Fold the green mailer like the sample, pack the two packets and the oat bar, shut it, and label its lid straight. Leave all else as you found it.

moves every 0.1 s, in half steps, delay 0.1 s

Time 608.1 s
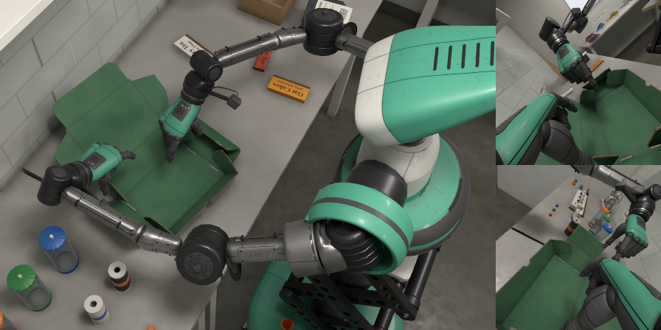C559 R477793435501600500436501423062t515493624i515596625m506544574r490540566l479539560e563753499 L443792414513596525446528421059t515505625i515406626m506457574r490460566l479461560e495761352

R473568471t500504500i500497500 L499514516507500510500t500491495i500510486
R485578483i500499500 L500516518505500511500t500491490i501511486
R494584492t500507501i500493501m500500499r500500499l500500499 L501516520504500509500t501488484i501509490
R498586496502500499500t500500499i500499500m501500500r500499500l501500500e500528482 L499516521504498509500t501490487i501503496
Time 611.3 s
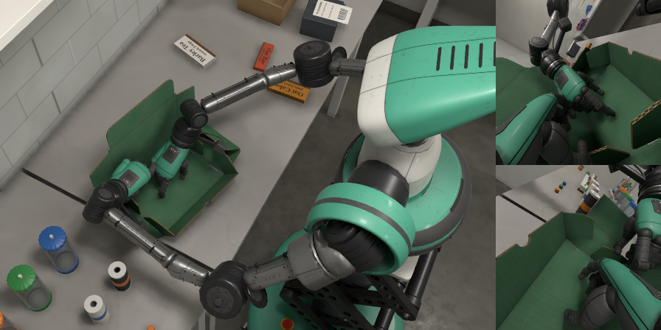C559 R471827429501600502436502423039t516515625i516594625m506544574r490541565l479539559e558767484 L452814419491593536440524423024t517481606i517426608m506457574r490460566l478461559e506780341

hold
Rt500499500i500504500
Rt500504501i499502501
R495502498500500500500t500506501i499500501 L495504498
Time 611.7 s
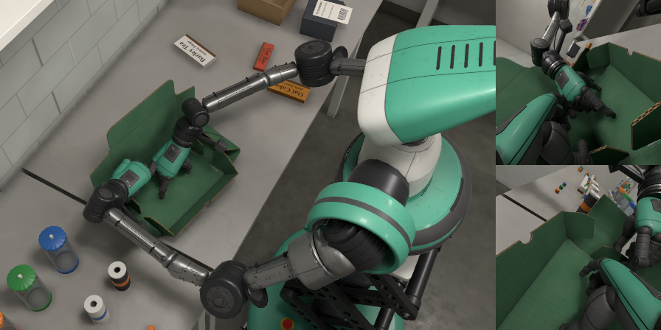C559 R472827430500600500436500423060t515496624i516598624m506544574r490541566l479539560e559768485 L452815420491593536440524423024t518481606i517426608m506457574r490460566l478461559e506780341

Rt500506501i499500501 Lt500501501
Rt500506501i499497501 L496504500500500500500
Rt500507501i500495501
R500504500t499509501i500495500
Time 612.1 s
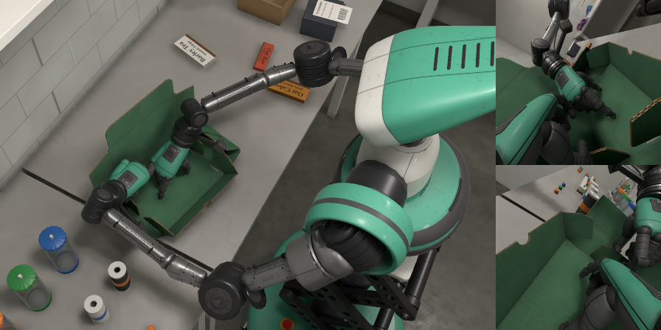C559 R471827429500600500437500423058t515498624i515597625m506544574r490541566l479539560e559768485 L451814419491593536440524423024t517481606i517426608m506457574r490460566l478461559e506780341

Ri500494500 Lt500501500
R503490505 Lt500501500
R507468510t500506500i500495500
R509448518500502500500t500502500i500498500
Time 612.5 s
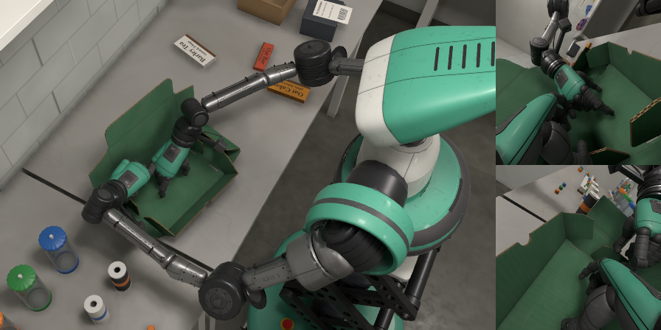C559 R471826430500600500436500423049t515504625i515592625m506544574r490541566l479539560e559767485 L451814419491593536440524423024t517481606i517426608m506457574r490460566l478461559e506780341

R510442522t500497500i500501500
R510448524t500496500 Lt500500501
R506454526500500500500
R505468524501502506500t500498500
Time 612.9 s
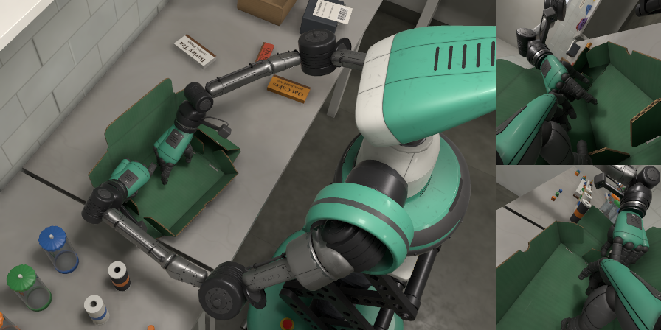C559 R473815434500600500436500423050t515503625i515592625m506544574r490541566l479539560e561764491 L451814419491593536440523423024t517481606i517426608m506457574r490460566l478461559e506780341

R504482522500502513500
R502492519498504519500 Lt500501500
R500496518499504521500
R500496518500504522500e528502526
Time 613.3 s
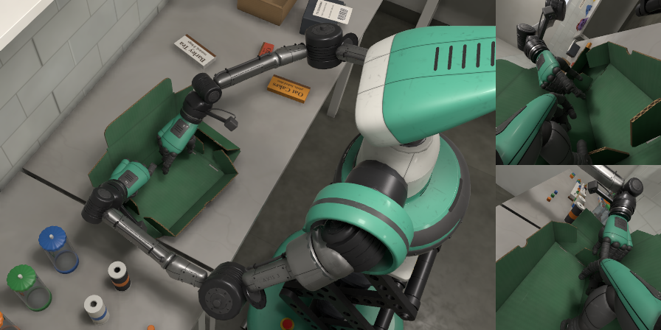C559 R474811438490599500435493425052t515501625i515592625m506544574r490541566l479539560e566763497 L451814419491593536440524423024t517480606i517426608m506457574r490460566l478461559e506780341

R500498518501504521500 Lt501501501
R500498518501504520500
R501500515501504520500
R499498516499504521500
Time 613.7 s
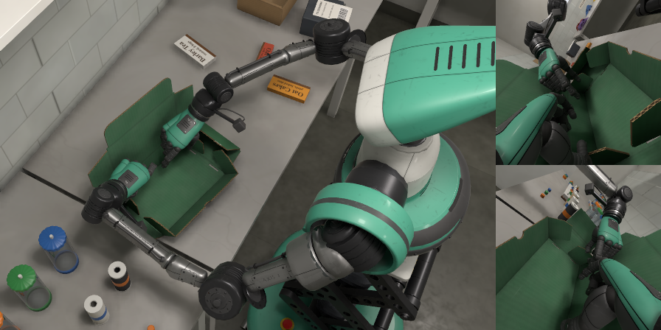C559 R473811442476597501434484426052t515501625i515592625m506544574r490541566l479539560e571764501 L451814419491593536440524423024t517481606i517426608m506457574r490460566l478461559e506780341

R501498515499504521500 Lt502501501
R505498520501504515500
R514502524
R519502526 Lt502501500
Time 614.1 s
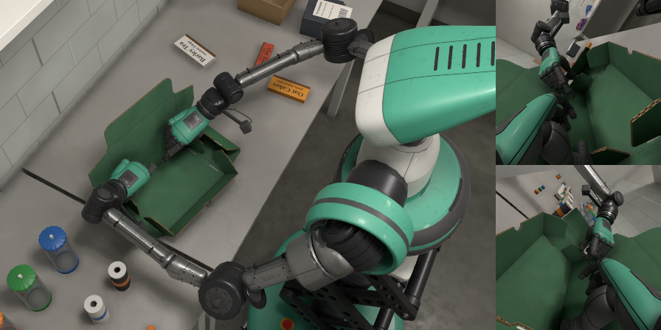C559 R474810445464593502435476428052t515501625i515592625m506544574r490541566l479539560e577766505 L451814419491593536440523423024t517481606i517426608m506457574r490460566l478461559e506780341

R521502525
R514500520
R508502512t500496499
R503502505t499494499 Lt502502501
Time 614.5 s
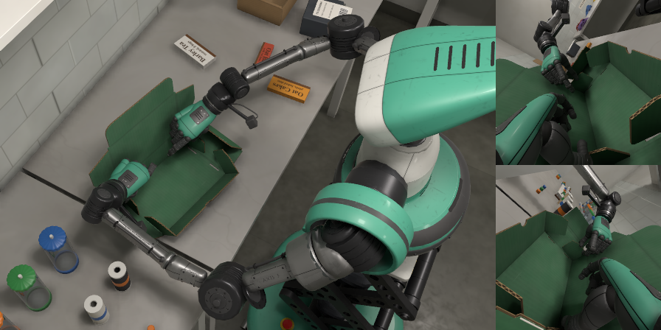C559 R477810449463593502435476428046t516507625i515592625m506544574r490541566l479539560e582766508 L451814419491593536440524423024t517480606i517426608m506457574r490460566l478461559e506780341

Rt499492499
Rt499491499
Rt499490498
Rt499489498
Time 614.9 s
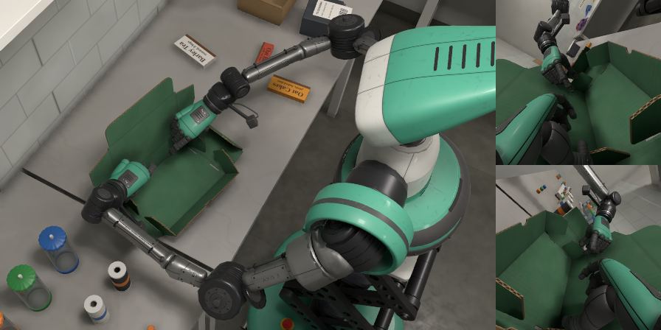C559 R477810449464593502435476428047t515506625i515592625m506544574r490541566l479539560e582766508 L451814419491593536440523423024t518480606i517426608m506457574r490460566l478461559e506780341

Rt500489498 Lt502503501
hold
Rt500492499
Rt500494499
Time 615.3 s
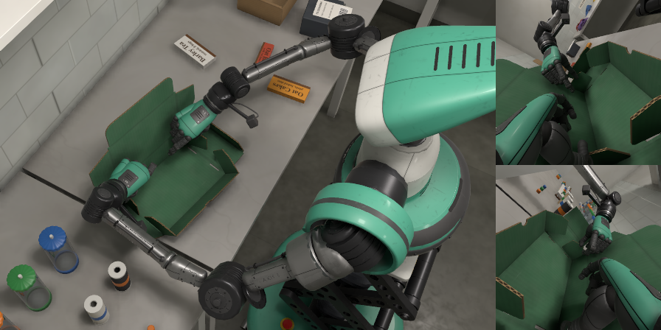C559 R477810450464593502435476428053t515499624i515592625m506544574r490541566l479539560e582766508 L451814419491593536440523423024t518481606i517426608m506457574r490460566l478461559e506780341

hold
Rt501496499 Lt502502500
Rt501497500
Rt501498500
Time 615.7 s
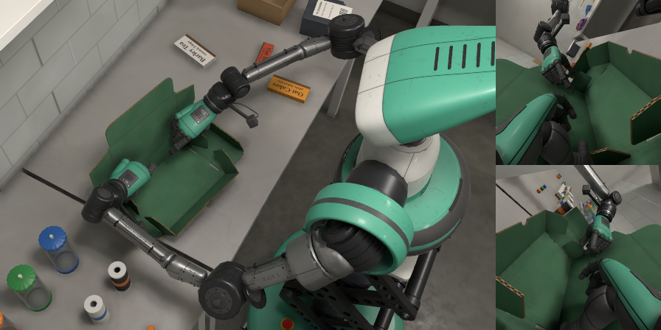C559 R477810450464593502435477428055t515498623i515592625m506544574r490541566l479539560e582766508 L451814419491593536440523423024t518481606i517426608m506457574r490460566l478461559e506780341

Rt500499500
Rt500500499
Rt500501500 Lt503502500
Rt500501500
Rt499502500
Rt499502501
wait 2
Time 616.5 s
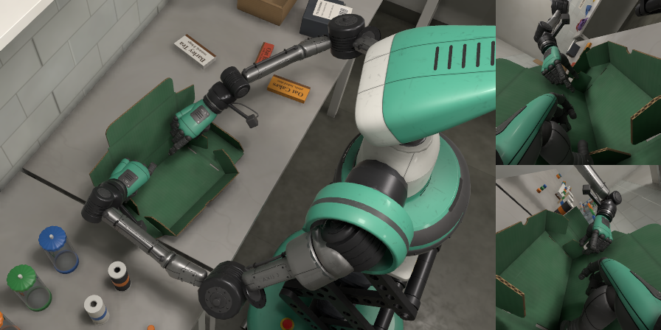C559 R477810450464593502435477428053t515500624i515592625m506544574r490541566l479539560e582766508 L451814420491593536440523424025t518481606i517426608m506457574r490460566l478461559e506780341

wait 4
Lt503501500
hold
hold
Lt502501500
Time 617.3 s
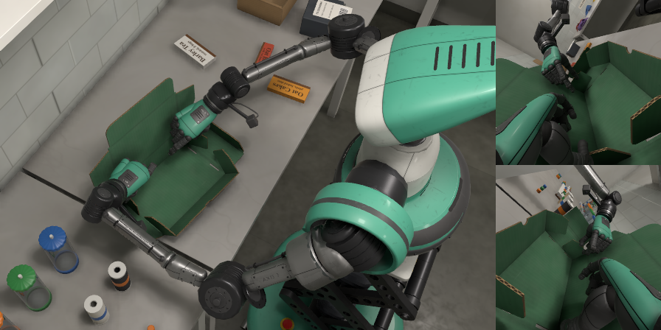C559 R477810450464593502435476428052t515501625i515592625m506544574r490541566l479539560e582766508 L451814420491593536440523424024t518481606i517426608m506457574r490460566l478461559e506780341

hold
hold
hold
hold
Lt502502500
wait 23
R498488496498498501500t500498500i500503500
R496476495t500501500i500497499
R496478495t500505497i500491490
Rt501510491i501488485
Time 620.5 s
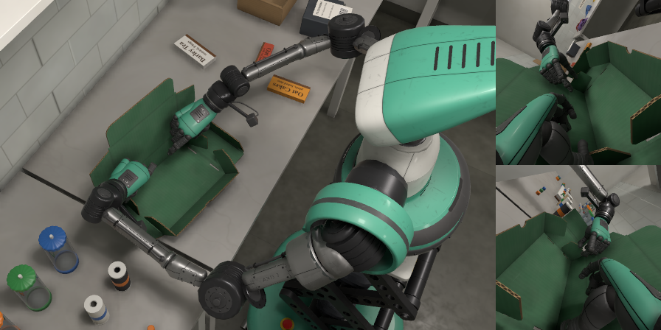C559 R477808449464593501435476428053t515500625i515592625m506544574r490541566l479539560e582765508 L451814420491593536440523424024t518481606i517426608m506457574r490460566l478461559e506780341

Rt500512485i501490485
Rt501510485i501496492 Lt503501500
Rt500506491i500497496
Rt501504496i501497499 Lt502501500
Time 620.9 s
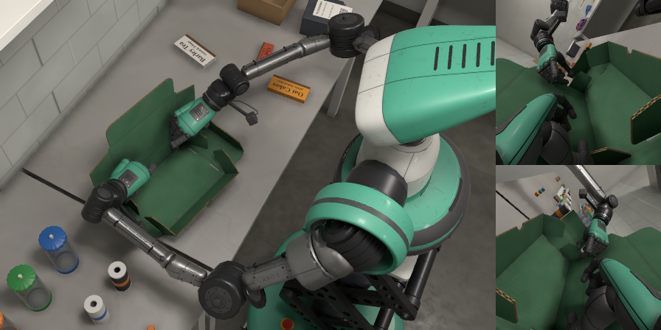C559 R477807449464593501435476428032t516514611i516578609m506544574r490541566l479539560e582765508 L451814420491593536440523424024t518481606i517426608m506457574r490460566l478461559e506780341

Rt500503499i500497500
Rt500503499i500495499m500500499l500500499
Rt500501500i500499500m500499500l501500500
hold
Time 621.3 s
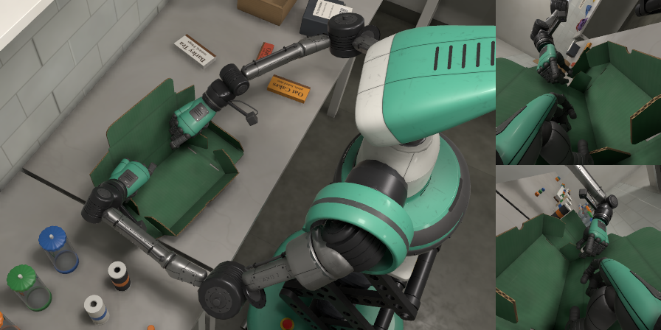C559 R477807449464593501435476428024t516519607i517573607m506544574r490541566l479539559e582765508 L451814420491593536440523424024t519481606i517426608m506457574r490460566l478461559e506780341

Rm500500501
Ri500501500
hold
R503504507
R511512517
R515522522
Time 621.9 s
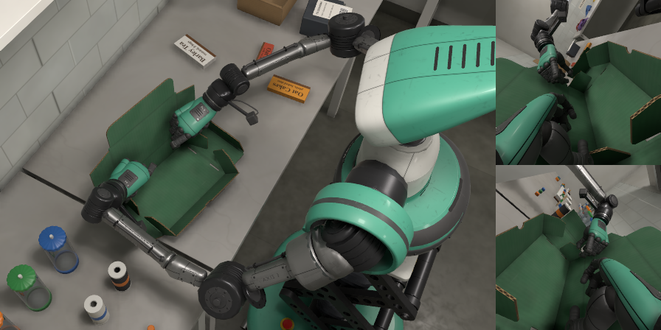C559 R477808450464593501435476428025t516519607i516574608m506544575r490541566l479539560e582765508 L451814419491593536440524424024t519481606i517426608m506457574r490460566l478461559e506780341

R510532515
R503530505
R495518494
R490510489
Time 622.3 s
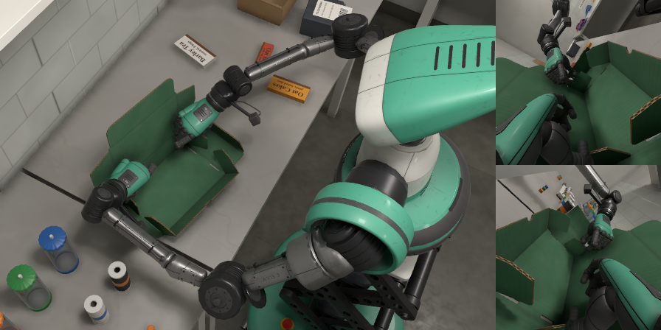C559 R479812452463593501435476428025t516519607i516574608m506544575r490541566l479539560e585766509 L451814419491593536440523424024t519481606i517426608m506457574r490460566l478461559e506780341

R487510486
R488512493
R492516497
R495518504 L505484493
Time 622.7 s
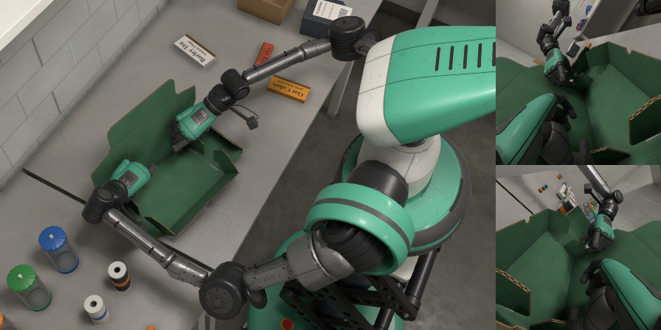C559 R477813450464593502435476428025t517519606i516574608m506544575r490541566l479539560e582767507 L451814419491593536440524424024t519481606i517426608m506457574r490460566l478461559e506780341

R498518505 L518448478500498496500
L528424457498498496500t499500501
L533430440493500499500t498500501
L533450426482502504500t497499500
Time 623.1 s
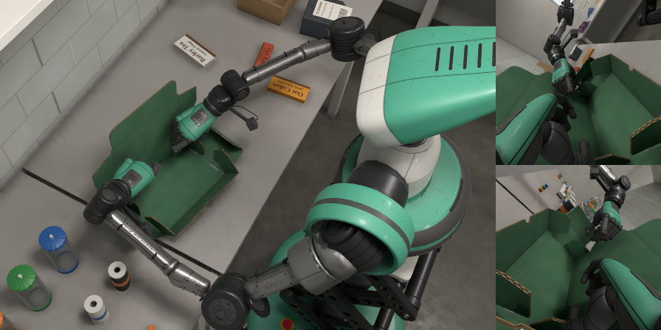C559 R477813449464593502435476428024t517520606i516574608m506544575r490541566l479539560e582767507 L456804413492593535441524423025t519481606i517426608m506457574r490460566l478461559e508780335

L530470415471502505500
L527482409463502507500t498499500
L525488408461502508500t499500500
L524488406461502510500
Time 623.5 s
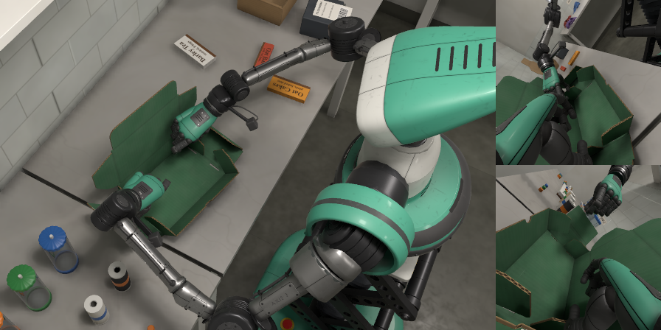C559 R477813449464593502435477428024t517520606i516574608m506544575r490541566l479539560e582767507 L462798396487598517440506421024t517481606i517426608m506457574r490460566l478461559e510776321

L524488406460502508500
Rt498499501 L518490427468502507500
L509496463
hold
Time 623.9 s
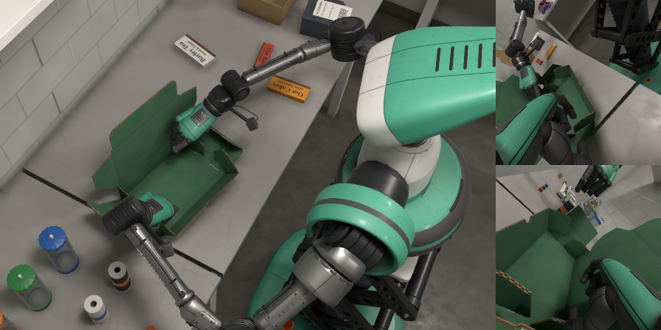C559 R477813449464593502435477428024t517520606i516574608m506544575r490541566l479539560e582767507 L466795378481598494439483423024t517481606i517426608m506457574r490460566l478461559e513768309

L496502502
Rt498498501
Rt498498502
hold
L495502504
hold
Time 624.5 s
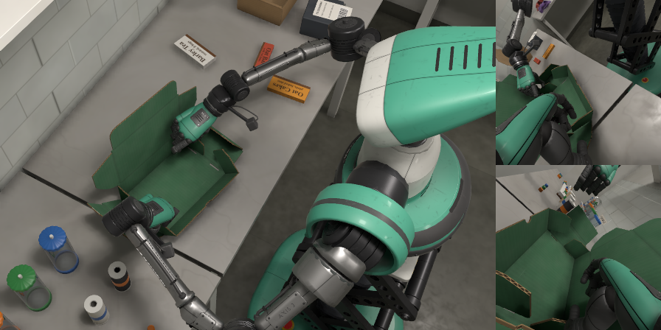C559 R477813449464593502435477428024t517520606i516574608m506544575r490541566l479539560e582767507 L466795378481598494439483423024t517481606i517426608m506457574r490460566l478461559e513768309

Rt498498501 L495502504
hold
hold
L497502504
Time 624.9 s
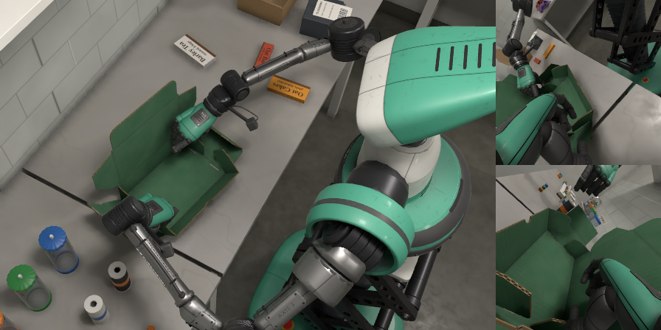C559 R477813450464593502435477428025t516519606i516574608m506544575r490541566l479539560e582767507 L466796378481598494439483423024t517481606i517426608m506457574r490460566l478461559e513768310

Li500499500
Rt500498501 Lt509495503i499494503m500500503
Lt530481503i500475508m499494524r500501510l500500502
Rt501498501 Lt546461494i502449500m497457550r497481544l499497523
Lt542445479i506447490m494404532r493432551l490467544
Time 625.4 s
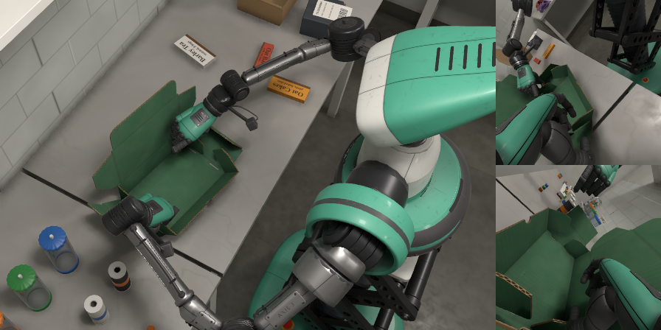C559 R477813450464593502435477428025t516519606i516574608m506544575r490541566l479539560e582767507 L466796378481598494439483423023t528475610i516417613m507457582r490461568l478461560e513768310

Rt502498501 Lt517440468i508460482m498401501r493400520l482429531
Lt494452469i508483489m504436477r496417487l482422499
Lt490473480i505493494m504484489r500469486l490457488
Rt502498501 Lt493490493i502503503r500494495l499487492
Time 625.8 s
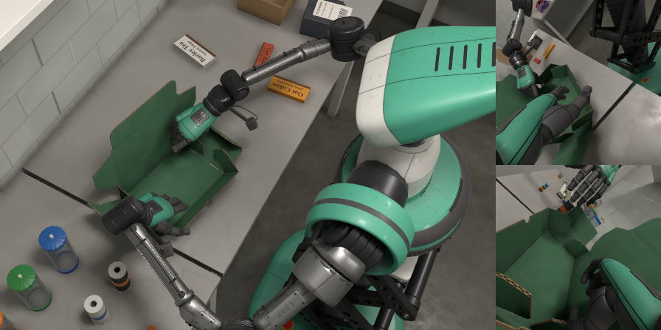C559 R477813450464593502435477428025t517519606i516574608m506544575r490541566l479539560e582767507 L466796378481598494439483423032t565403576i525359600m503351606r483362605l461387594e513768310

Lt498499501i499523512m500517511r501506504l501499500
Rt502498501 Lt501504505i498546512m500540512r502525510l502512506
Lt503505505i498549501m500551505r503547507l505531508
Rt503498501 Lt503504503i499535493m500544493r503548496l506540501
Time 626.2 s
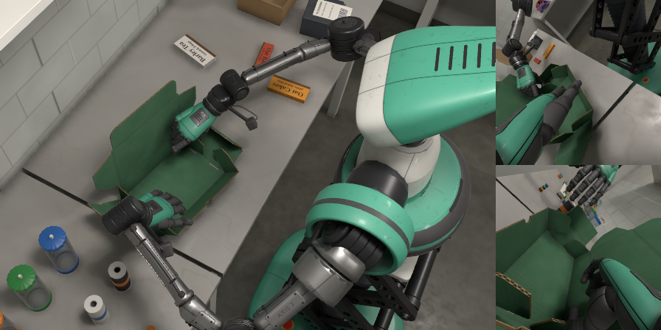C559 R477813450464593502435477428025t517519606i516574608m506544575r490541566l479539560e582767507 L466796378481598494439483423006t562399575i524385612m504372618r484372610l462386593e513768310

Lt502503502r501529493l505531495
Lt501502502
Lr500504498l501505497
L496502502l500503497
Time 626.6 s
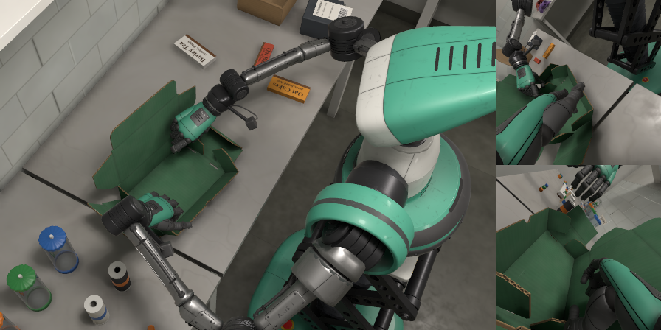C559 R477813450464593502435477428025t518519606i516574608m506544575r490541566l479539560e582767507 L466796378481598494439483423000t565404579i523419605m504415611r486419608l468429593e513768310

L483518511
L466540521
L464562522498498501500
L477572516
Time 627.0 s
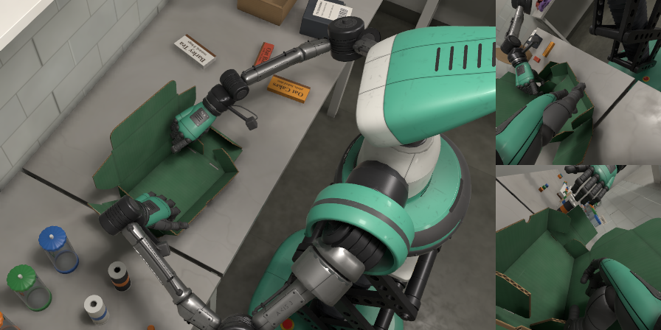C559 R477813450464593502435477428025t518519606i516574608m506544575r490541566l479539560e582767507 L463799380481598494439483423000t565404580i523420605m504415611r487421606l468431591e511769313

Rt503498501 L482562518
L476542529500500500500
L471526536
L473526535m501499501
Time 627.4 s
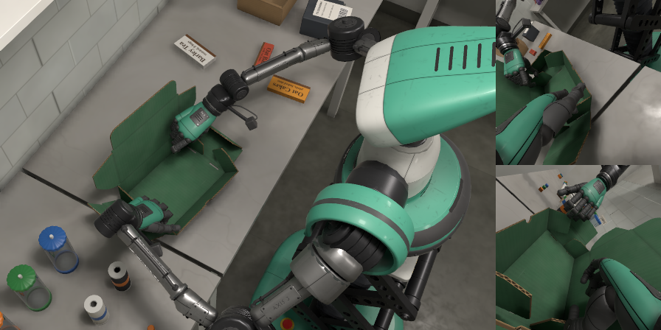C559 R477813450464593502435477427025t518519606i516574608m506544575r490541566l479539560e582767507 L458811384481598493440483422000t565404580i523420605m504417610r487421606l468431591e510773318

L475530532497500499500m501498502
Rt503497501 L475532530496500497500
L475534527493502495500m501497503
L475532526490502494500m501496503
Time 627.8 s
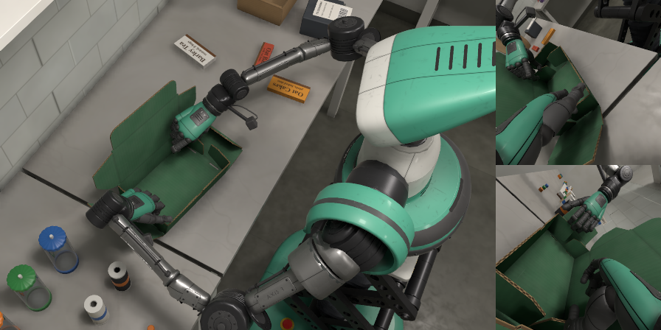C559 R477813450464593502435477428024t518520606i516574608m506544575r490541566l479539560e582767507 L453814391482598493440484422000t565404580i523420605m504418610r487421606l468431591e507775326

L473528522490502494500i500500501m501497502
L472526520492500497500
L478522515495500498500
Rt500499500 Li499498503m500501499
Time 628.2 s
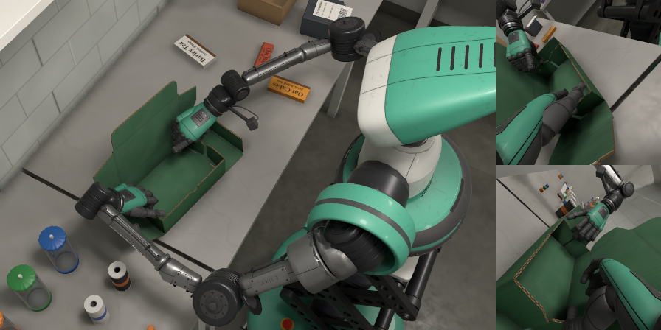C559 R477813450464593502435477428026t521518607i516574608m506544575r490541566l479539560e582767507 L449817395487599490438484423000t565404580i523421603m505415612r487421606l468431591e503773336

R496496506t499499500
R497476508498498501500t498500500 L494516501495498503500i500498502
R497470508 Lm498500500
Rt497502500 Li501499501
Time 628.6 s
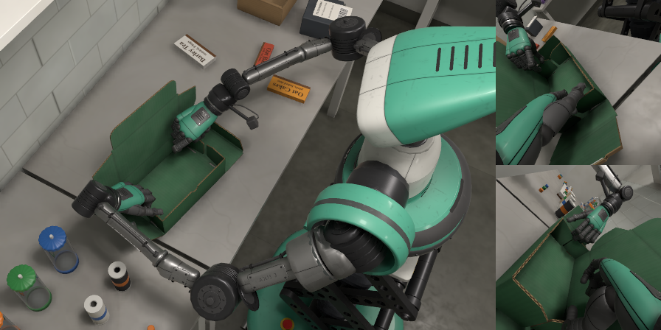C559 R477812450464593502435476428027t520517607i516574608m506544575r490541566l479539560e583766508 L448818396488599490437485424000t565404580i522419605m506416611r487423605l468431591e502773338

Lm498499501
Rt498501500 L495516498i501500500
Lm498499502r499498502
Li501501500r498497502
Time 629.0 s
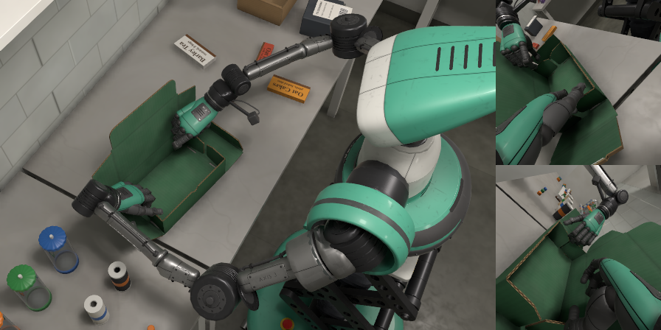C559 R478809451463593501436476427025t517519607i516574608m506544575r490541566l479539560e583766508 L448818397488599490437485424000t565404580i523419606m505417610r487423605l468431591e502773338

Lm499498502
R495504503 Li501501500m499498502
R493504503 Lm499498503
hold
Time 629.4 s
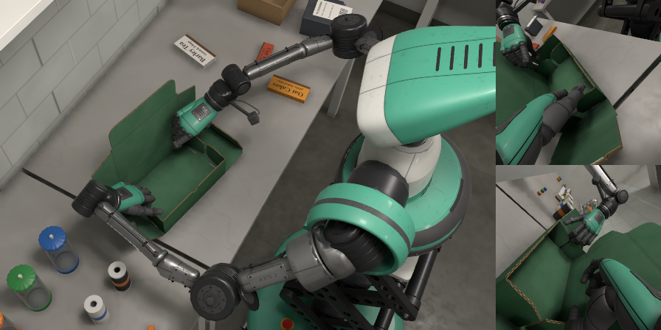C559 R478809451463593501436475427025t517519607i516574608m506544575r490541566l479539560e583766508 L448818396488599490437485424000t565404580i523419605m505417610r487423605l468431591e502773338

Lr499497502
hold
Lm499498503
R501502497498498496500 Lr499497501
R517502485489496487500e500492504
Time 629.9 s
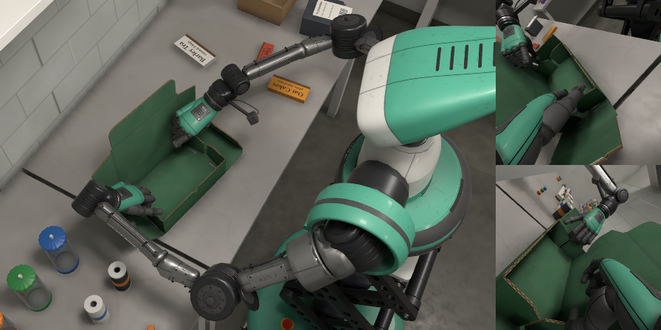C559 R477810451463593501436475427025t517519607i516574608m506544575r490541566l479539560e583766508 L448817396488599491437485424000t565404580i524420605m505416611r487422606l468431591e502773338

R534502475483494479500 Lm499498503
R542504468481492474500 Lr499496501
R542508471482492476500
R533518475485494478500 Li499500500m500497503
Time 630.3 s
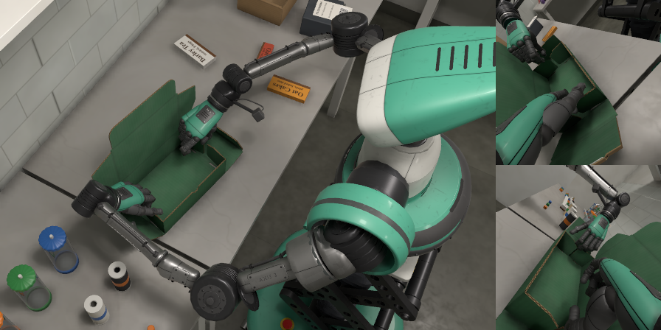C559 R485810445476597490436477427025t517519607i516574608m506544575r490541566l479539560e583765509 L448817396488599491437485424000t565404580i524420605m505416611r487422606l468431591e502773338

R522526481488496484500
R506520484
R493510490
R489508490
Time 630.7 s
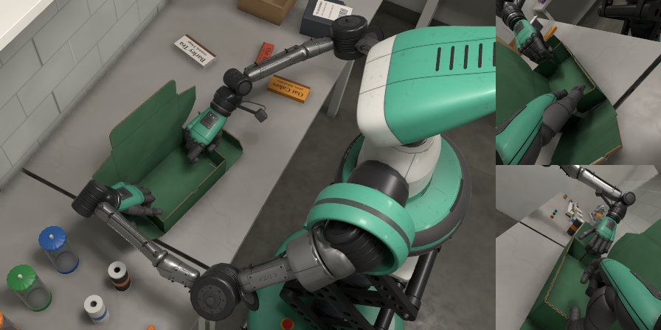C559 R489813441485597483436477427025t515519606i516574608m506544575r490541566l479539560e584767508 L448818396488599491437485424000t565404580i523420605m505416611r487421606l468431591e502773338

R489504492 Lm499498502r499498501
R490492494 Li501500500
R493472499500500500500t502500500
R501438511t501500500
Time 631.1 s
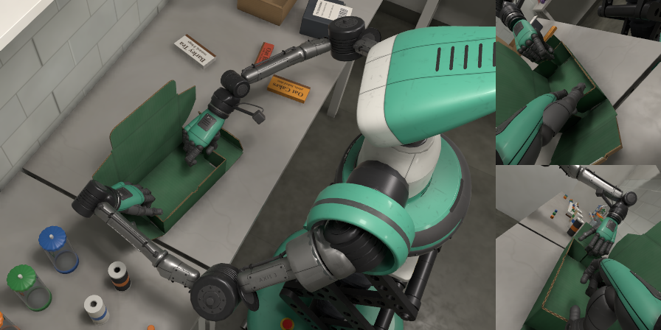C559 R488812439486597483436477427025t516519606i516574608m506544575r490541566l479539560e582767507 L448818396487599491437485424000t565404580i523420605m505415611r487421606l468431591e502773338

R511422528498500501500 Lr499498500
R527432551492500506500t499500500e551472537 Lm499499502
R541458571486500511500
R551476587481500516500
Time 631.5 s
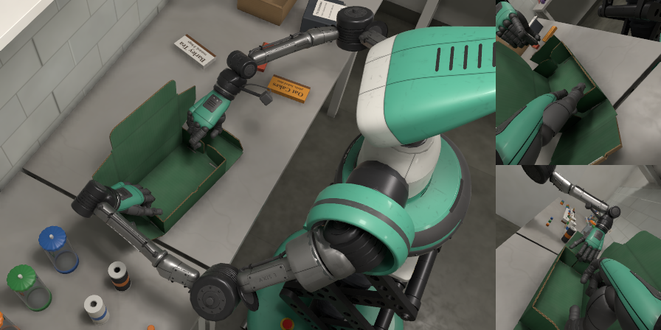C559 R492798446482596480437473427025t517519606i516574608m506544575r490541566l479539560e586762512 L448818396488599491437485424000t565404580i523420605m505416611r487421605l468431591e502773338

R553484592479500517500
R554488594479500517500 Lr499499501
R549492583482500513500
R528496553488500508500
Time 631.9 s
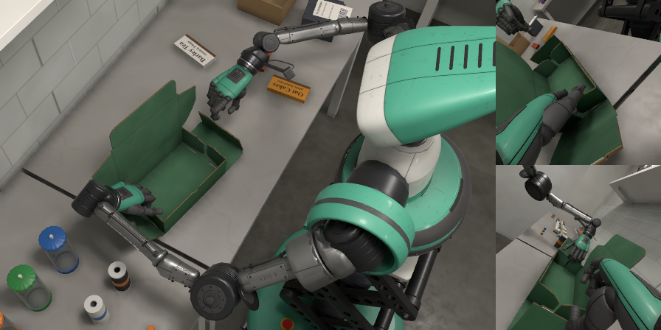C559 R503794463471590468441457432025t516519606i516574608m506544575r490541566l479539560e607762518 L448818396488599490437485424000t565404580i523420605m505416611r487421605l468431591e502773338

Lm499498503
hold
hold
Lr499498502
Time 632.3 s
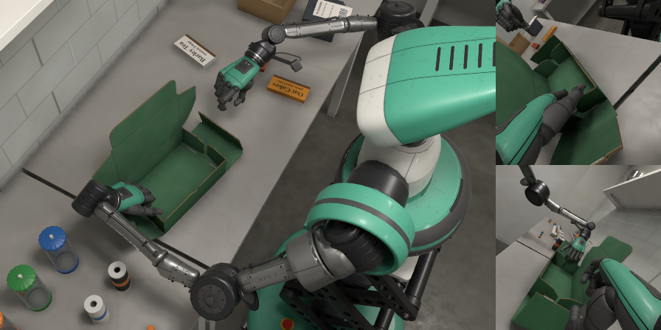C559 R506794467469588464442453434025t516519606i516574608m506544575r490541566l479539560e614762518 L448818396488599490437485424000t565404580i523420605m505416611r487422605l468431591e502773338

Li501500501
Ri500500501
Rt501497506i500505508m500500506r500499502 Lm498497502
Rt503489514i500515516m499506525r500496515l501497507 Lr499498501
Rt500478516i502525514m498531544r497517545l500503530
Rt498473510i504523507m499555541r496548553l496529547
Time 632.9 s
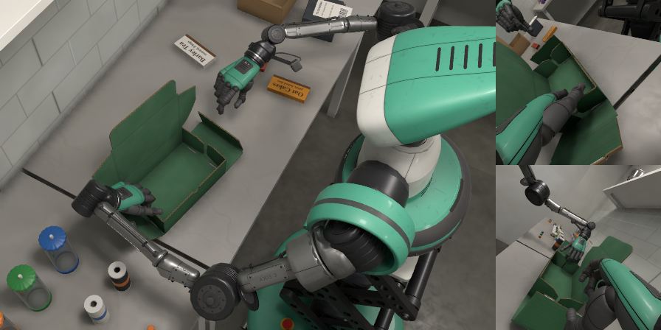C559 R506794467469588464442453434039t518512617i516587621m505545593r491537576l480537565e614762518 L448817396488599491437485424000t565404580i523420605m505416612r487421606l468431591e502773338

Rt500480503i502509502m501550524r496566535l489561534
Rt499491499i502504500m499533505r500550510l493560511
Rt499497499m499515499r501519499l500536494 Lr499499500
Rm499507499r501508498l501512495
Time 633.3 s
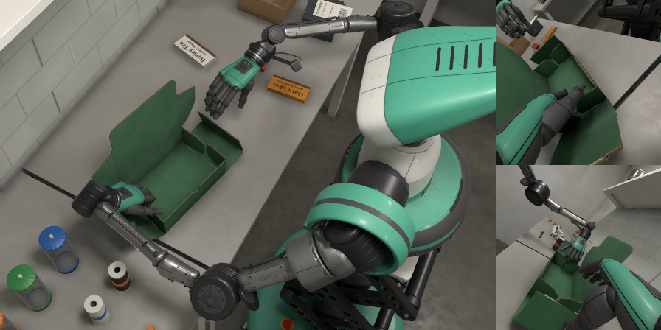C559 R506794467469588464442453434096t517489623i520605625m505602626r487602623l471597606e614762518 L448817396488599491437485424000t565404580i523420605m505416611r487421606l468431591e502773338

Rr500504499l501504498
Rl500502499 Lm499498501
Lr500499501
hold
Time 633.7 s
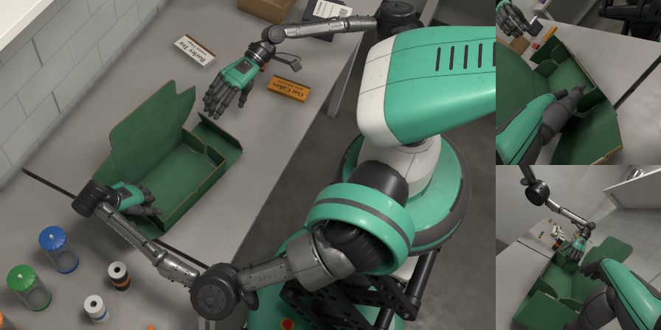C559 R506794467469588464442453434096t515488623i521606624m504606625r487607621l472604602e614762518 L448817396488599491437485424000t565404580i523420605m505416611r486421606l468431591e502773338

Li500500501
R493506499496498502500 Lm498498502
R480518496488494508500
R470534492483492515500
R466544490481492516500e476552474 Li500500499
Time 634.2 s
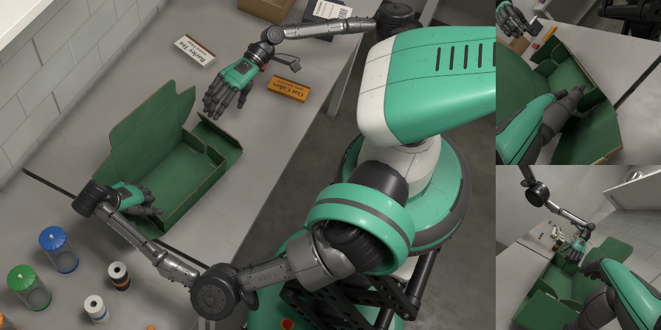C559 R505795467468586461444450434096t515488623i521606624m504606625r487607621l472604602e613764517 L448817396488599491437485424000t565404580i523420605m505416611r487421606l468431591e502773338

R471554492483494515500e480550472
R481564493487496511500e484546472 Lr500499501
R489576496490498507500e492546470 Li500500501
R492578497494500505500
